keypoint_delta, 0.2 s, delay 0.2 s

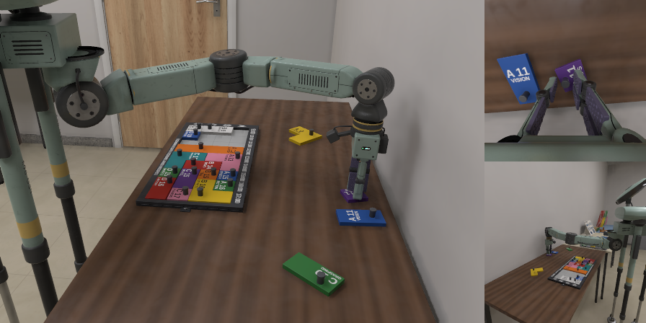R 275 483 839, 0 100 0, 21 0 98, 28. Base. Camera 517, 0 44 90, 100 -1 0

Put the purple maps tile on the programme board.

R500500500506500527494500473 B500500500
